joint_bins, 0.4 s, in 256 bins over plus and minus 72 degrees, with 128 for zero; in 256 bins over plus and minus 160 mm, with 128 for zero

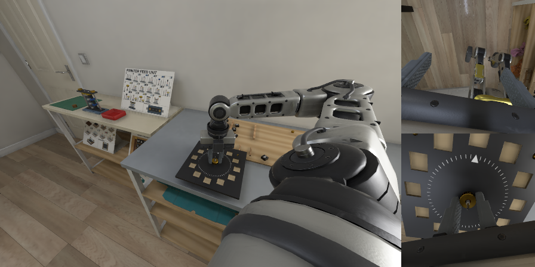R joints 49 95 -55 129 89 -83 -98, 295 -374 59, 0 0 -100, -74 -68 0, 25. L joints 135 59 -100 103 121 -112 49, 360 280 317, 0 0 -100, 0 -100 0, 110. Torso joints 374. Base. Head -49 34. Camera 98 -66 425, 54 -62 -57, -75 -66 0

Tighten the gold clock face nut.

126 129 130 128 128 129 216 0 128 128 128 128 128 128 128 255 128 128 128 128 128 128
